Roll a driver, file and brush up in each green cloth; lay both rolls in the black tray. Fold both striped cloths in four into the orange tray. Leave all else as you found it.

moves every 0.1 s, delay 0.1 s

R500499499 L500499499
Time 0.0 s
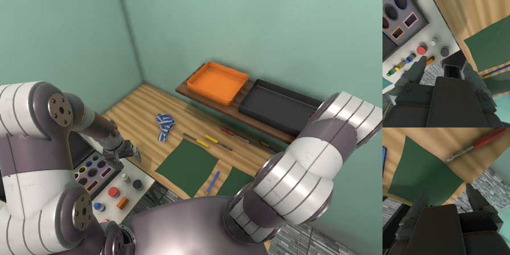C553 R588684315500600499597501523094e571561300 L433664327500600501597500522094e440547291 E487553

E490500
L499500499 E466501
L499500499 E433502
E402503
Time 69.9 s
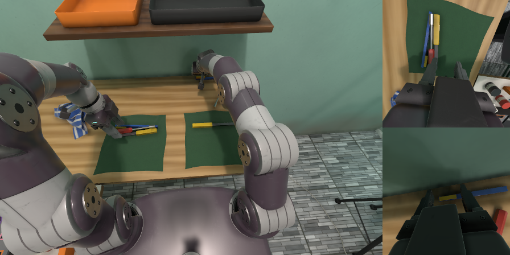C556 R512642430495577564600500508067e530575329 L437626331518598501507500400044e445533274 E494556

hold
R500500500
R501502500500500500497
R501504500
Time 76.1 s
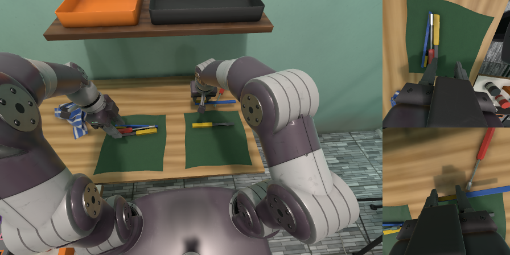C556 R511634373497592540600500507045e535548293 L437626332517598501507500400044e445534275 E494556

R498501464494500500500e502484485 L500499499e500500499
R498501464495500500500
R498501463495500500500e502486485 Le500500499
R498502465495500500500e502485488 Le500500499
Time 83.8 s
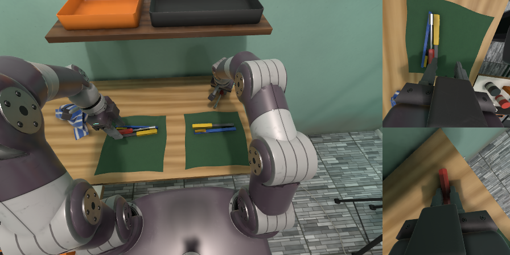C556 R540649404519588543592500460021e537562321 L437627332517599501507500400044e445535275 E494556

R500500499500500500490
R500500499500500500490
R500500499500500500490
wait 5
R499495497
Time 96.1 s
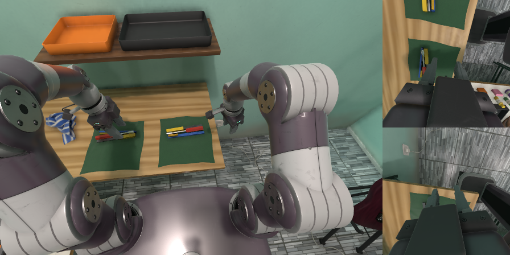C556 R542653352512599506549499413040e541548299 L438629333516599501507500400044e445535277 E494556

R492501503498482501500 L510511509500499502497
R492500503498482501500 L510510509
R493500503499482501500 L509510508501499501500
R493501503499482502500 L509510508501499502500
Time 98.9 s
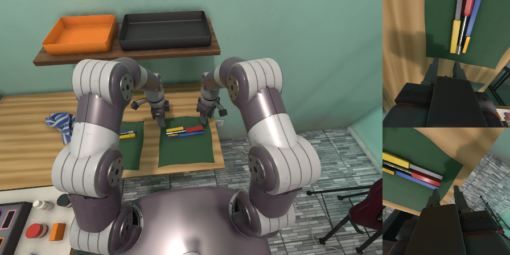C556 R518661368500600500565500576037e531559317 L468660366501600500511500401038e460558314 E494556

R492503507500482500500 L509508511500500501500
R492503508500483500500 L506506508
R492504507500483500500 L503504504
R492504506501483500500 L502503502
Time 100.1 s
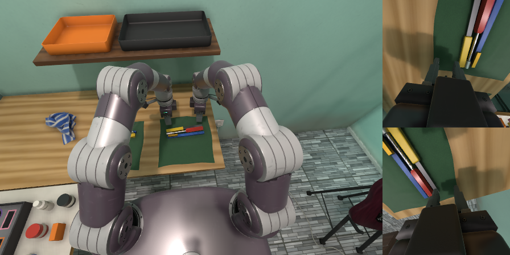C556 R510667377500600500501500600037e527568324 L473667373500600500511500401035e463566320 E494556

R497505503501490500500 L502503503
R498502501501494500500
R500500500
hold
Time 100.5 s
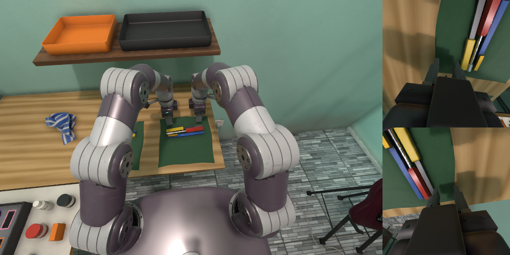C556 R509669378500600500489500599037e526569325 L474669374500600500511500401035e463568321 E494556

hold
R500504499 L499504501
R500508499 L499508503
R500509499 L500510503
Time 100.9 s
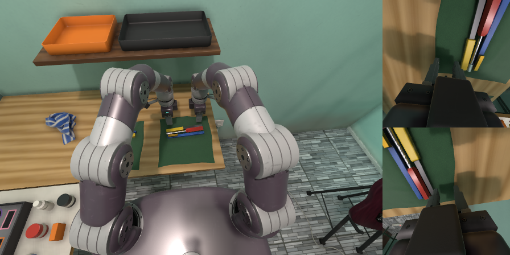C556 R510671378500600500489500599037e526571326 L473670375500600500511500401035e463569322 E494556

R500509499 L500509502
R500507498 L500506501
R500505498 L500504500
R500504499 L500504499
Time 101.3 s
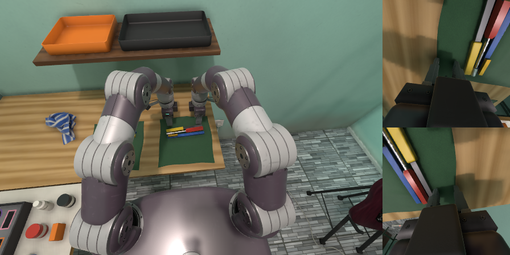C556 R510675378500600500490500599037e526572327 L474674376500600500511500401035e464572323 E494556

R500503500 L500503499
R500502499500500500497 L500502500
R500502499500500500496
hold
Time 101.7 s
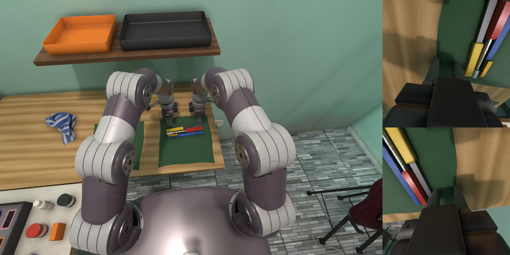C556 R509675378500600500490500599033e526573328 L474675377500600500511500401035e464573324 E494556

R500502500500500500503
hold
hold
hold
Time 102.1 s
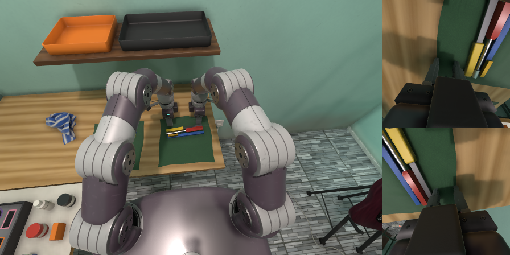C556 R509675378500600500489500599036e526573328 L474675377500600500511500401035e464573324 E494556

R501502497500500500494 L500502497500500500496
R501502495 L500502495500500500492
R501502494500500500495 L500502494
R501502494500500500492 L500502494499500501494
R500502495 L500502495
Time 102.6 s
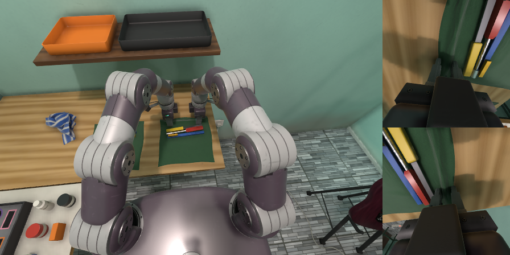C556 R510675377500600500489500599022e526572327 L474675375500600501511501401021e464571323 E494556

R500502496499500500495 L500502495499500500496
R501502496 L500502495
R501502496500500500496 L500502495499500500495
R501502494 L500502494
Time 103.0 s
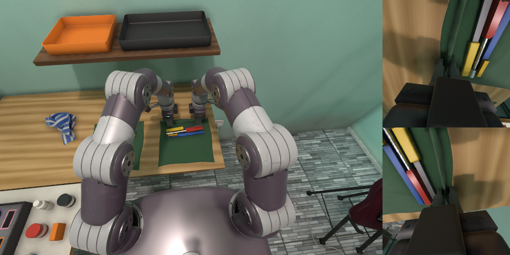C556 R510675376500600500489500599013e526572326 L474675374500600501511501401013e464571323 E494556

R501502494500500500495 L500502494499500500495
R501502495 L500502495
R500502496
L500502497
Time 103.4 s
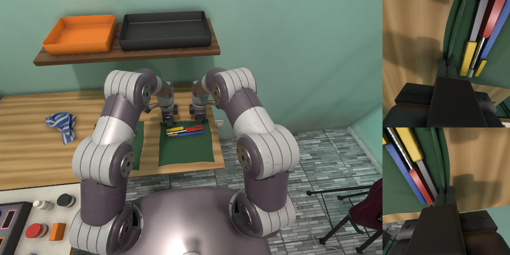C556 R510675375500600501489499599006e526571325 L474675373500600500511500401006e464570322 E494556

hold
R501502497499500500497 L500502497500500500497
hold
R500502498
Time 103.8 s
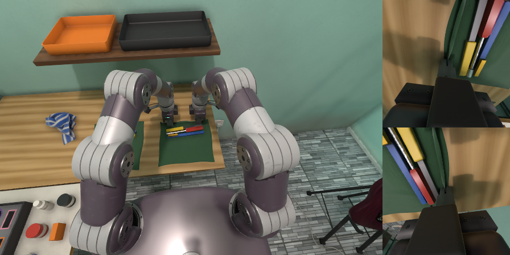C556 R510675374500600500490500599002e526571325 L474675373500600501511501401002e464570322 E494556

hold
R500502498500500499497 L500502498499500500497
hold
R500502498499500500500
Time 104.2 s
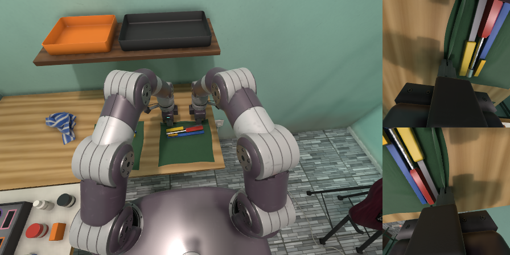C556 R510675374500600501490499599002e526571325 L474675373500600500511500401002e464570322 E494556

hold
hold
R501497498 L500498497
R501493497 L500493496
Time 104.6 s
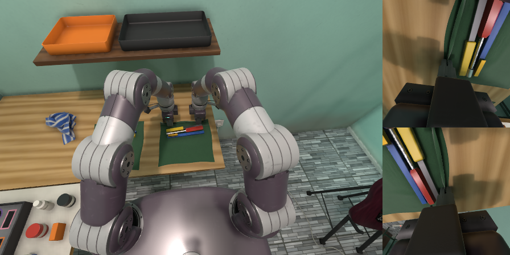C556 R510675374500600500490500599002e526571325 L474674372500600500511500401002e464570322 E494556

R500489498 L500489497
R500488498 L500488497
R500490496 L500490494
R500491494 L500491492
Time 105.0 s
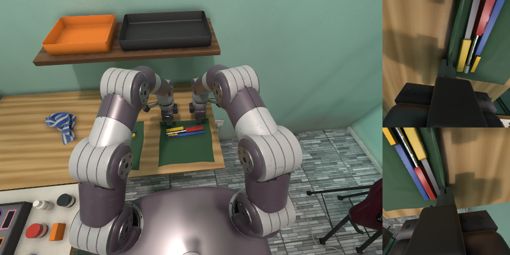C556 R510671373500600500490500599002e526568323 L474670371500600500511500401002e464566320 E494556

R501491493 L501491492
R501492493 L501492491
R501495492 L501495490
R501497491 L501497489
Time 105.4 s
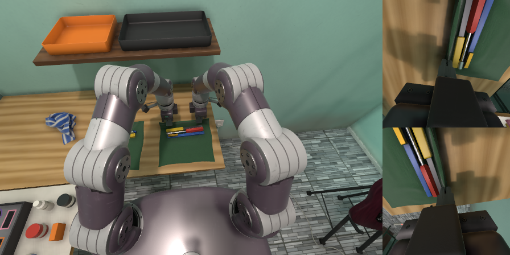C556 R510668370500600500490500599002e527564320 L474667367500600500511500401002e464563317 E494556

R501498491 L501498489
R501498491 L501498489
R501498490 L501498489
R501498490 L500498490
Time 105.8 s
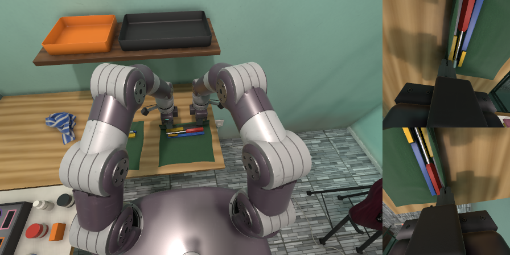C556 R511667366500600500490500599002e527562318 L475667362500600500511500401002e464560314 E494556

L500499493
R500499498
hold
hold
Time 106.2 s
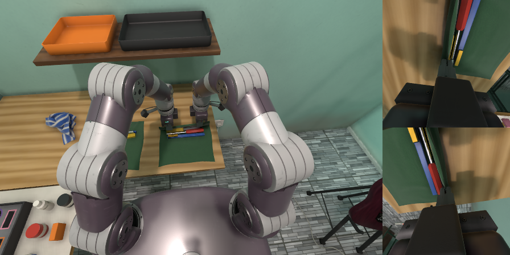C556 R511667365500600500490501599002e527562317 L475667361500600500511500401002e464559313 E494556

hold
hold
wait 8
R501499495 L500499495
R501500492 L501499491
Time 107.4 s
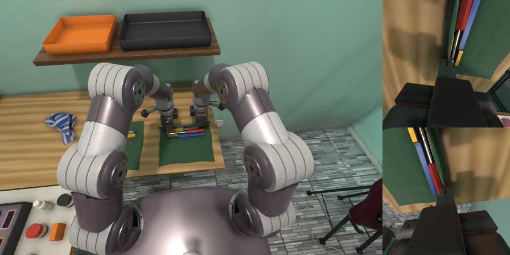C556 R511667364500600500490500599002e528561317 L475667360500600500511500401002e464559313 E494556

R501499491 L501499489
R501500490 L501499490
R501500490 L501499490
R501499491 L501500490
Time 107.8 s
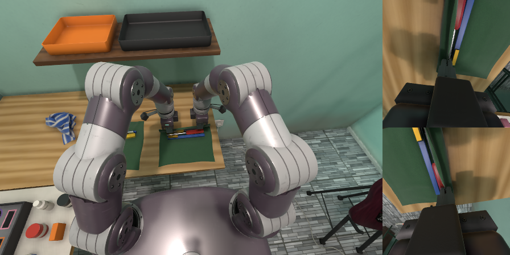C556 R511667361500600500490500599002e528560315 L476667356500600500511500401002e464557311 E494556

R501499491 L501499490
R501499490 L501499490
R501499490 L500499490
R501500492 L500499490
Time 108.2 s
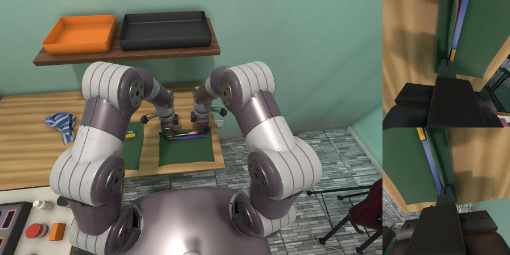C556 R512667357500600500490500599002e528558313 L476667352500600500511500401002e465556309 E494556

R501500495
L500500497
R500499499
hold
hold
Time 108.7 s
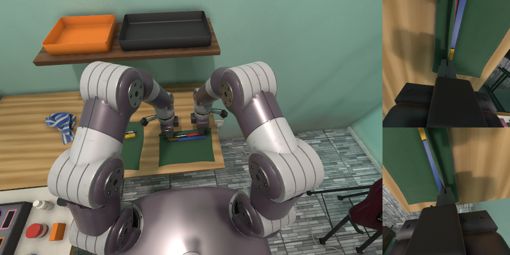C556 R512667356500600500490500599002e528558312 L476667351500600500511500401002e465555308 E494556

R501500497 L500500498
R501502496 L500502496
R500503495 L500502495
R500503495500500500514 L500502495500500501514
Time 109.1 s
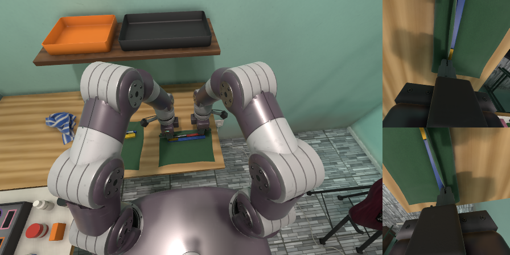C556 R512668355500600500490500599002e528558312 L476668349500600500511500401002e465555308 E494556

R501501494 L501501493
R501499492500500500505 L501500492500500500519
R501499493 L500499493
R501500495500500500505 L500499495500500500524
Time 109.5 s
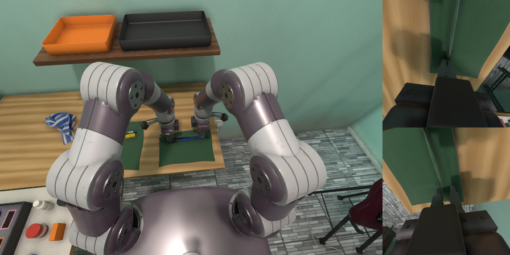C556 R512669352500600500490500599021e528557311 L477668347500600500511500401014e465555307 E494556

R500500496 L500500496
R500500496 L500500496
R500500494 L501500494
R501500492 L501500492
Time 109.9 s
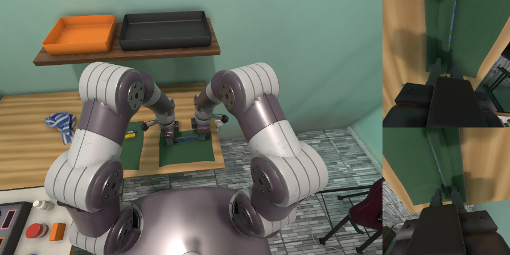C556 R512669350500600500490500599026e528557310 L477668345500600500511500401026e466554306 E494556

R501500490 L501500491
R501501491 L501500490
R501501491 L501501491
R500502492 L501502492
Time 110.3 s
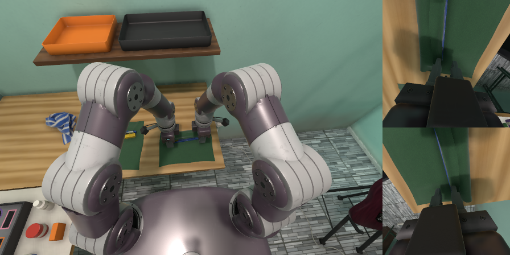C556 R513670347500600500490500599026e528556308 L477669341500600500511500401026e466553305 E494556

R500502492 L500502492
R501502492 L500502492
R501502492 L501502492
R501501492500500500503 L501501492
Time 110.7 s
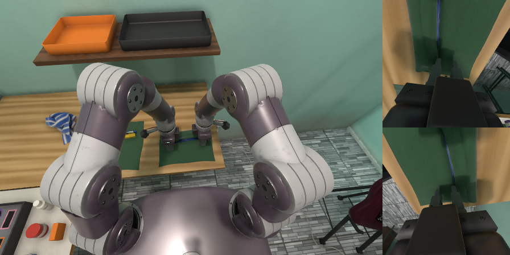C556 R513671343500600500490500599026e528556307 L478670338500600500511500401026e467553304 E494556

R501495492 L500495493
R500489492 L500489493500500500504
R500485492 L501486493
R501486493 L501486494
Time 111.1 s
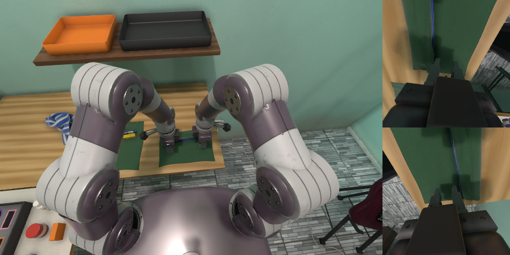C556 R514667340500600500490500599029e529553303 L478667335500600500511500401030e466550300 E494556

R501492495 L500492496
R500497498
hold
hold
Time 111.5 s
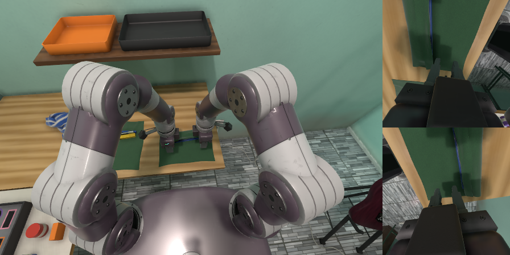C556 R514665339500600499490500599029e530551302 L478665335500600500511500401030e466549299 E494556

hold
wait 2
R499500509500500500497 L500500508500500500496
R498501519 L499500516500500500493
R498501522501500500497 L498500520
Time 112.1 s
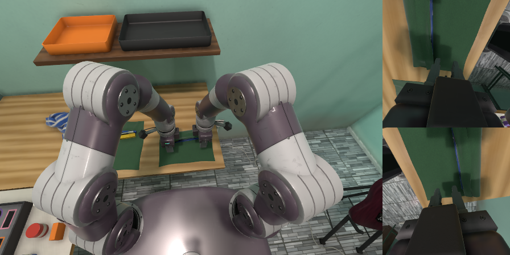C556 R513665342500600499490501599026e529553305 L478665337500600499511500401023e466550301 E494556

R498501522501500500494 L498501520501500500497
R497500521 L498501518
R497500519 L498500517
R499500511 L499500510
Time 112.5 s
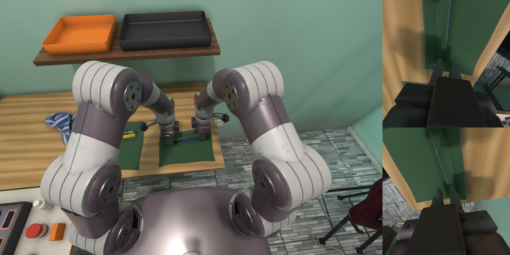C556 R512666352500600499490501599020e528556310 L477665346500600500511500401020e465553306 E494556

L500499503
R500499499
hold
L500500499
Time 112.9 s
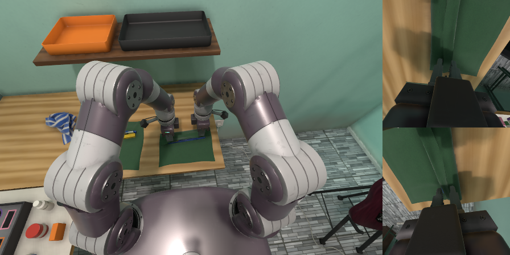C556 R512666354500600500490500599020e528557311 L477665348500600500511500401020e465553306 E494556

R500503500 L500504499
R500507499 L499507499
R500508499 L499508500
R500507498 L500507499
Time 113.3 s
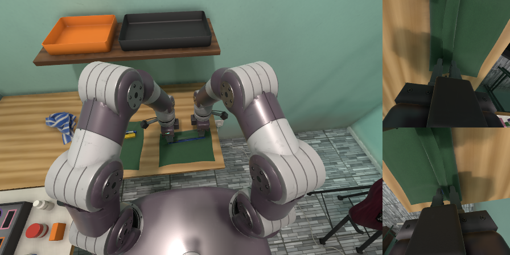C556 R512669354500600500490500599020e528558312 L476668348500600500511500401020e465555307 E494556

R500504496 L500504496
R500501493 L501501493
R501502492 L501500492
R501502492 L500500492
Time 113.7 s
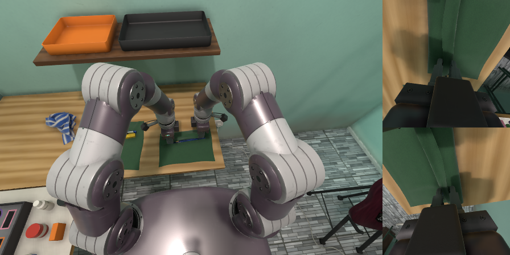C556 R512670352500600500490500599020e528558311 L477670346500600500511500401020e466555307 E494556

R501504492 L500500492
R501505492 L501499492
R500507492 L501499492
R500508492 L501500493
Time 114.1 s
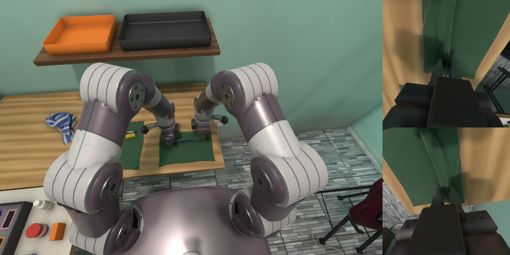C556 R512670350500600501490499599020e528557310 L477670343500600500511501401020e466554306 E494556

R501508490 L501502493
R501508489 L500504493
R501508489 L500505494
R500508491 L500507493
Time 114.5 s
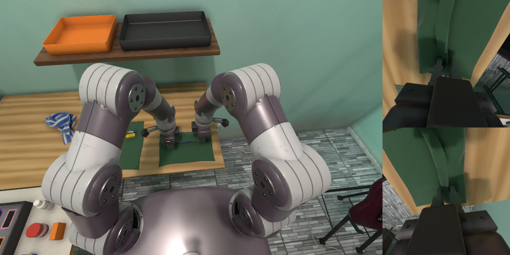C556 R513671347500600501490499599019e528557309 L477670341500600501511501401021e466554305 E494556

R500504492 L500508491
R501502490 L500508488
R501502489e501501494 L500509486
R501501490 L500509486e502503502
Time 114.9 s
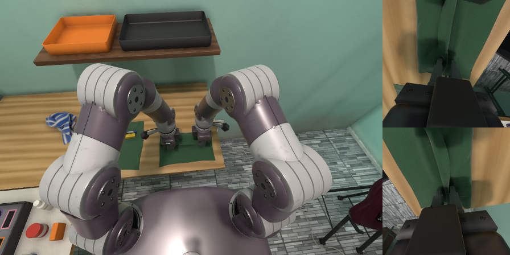C556 R513673343500600500490500599020e528557308 L478670338500600503511503401021e467553303 E494556

R501497489 L499504485e502500501
R501491488499500500503e503493488 L500499486e501496498
R501487488 L500493488
R501486489 L501489490
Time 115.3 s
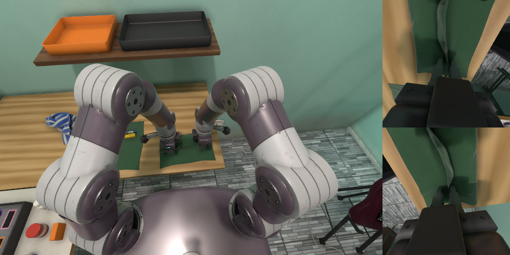C556 R514671338500600500490500599023e529554302 L478670333500600501511501401020e467551300 E494556

R501491492 L500491493
hold
hold
hold
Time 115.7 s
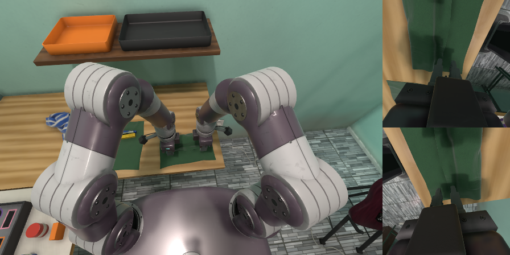C556 R514668336500600500490500599023e530553301 L478667331500600500511500401020e466549299 E494556

hold
hold
R499499511500500500495 L500499507500500500497
R497498523 L499499516500500500494
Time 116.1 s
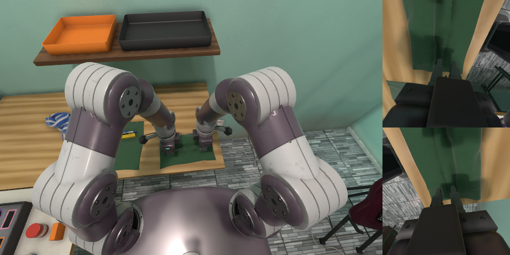C556 R514668338500600500489500599018e530553302 L478667333500600500511500401017e466550300 E494556

R497498528500500500496 L498499519
R497499526 L498499518
R498501517 L500501512
R499504507 L500505505
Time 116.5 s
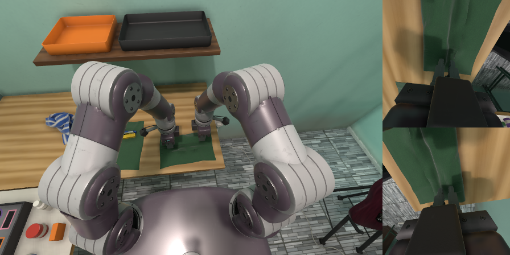C556 R513668348500600499489501599014e529556308 L478667340500600500511500401014e466552303 E494556

R500505504 L499506503
R500505504 L499505503
R499503505 L500503505
R499501506 L500501506
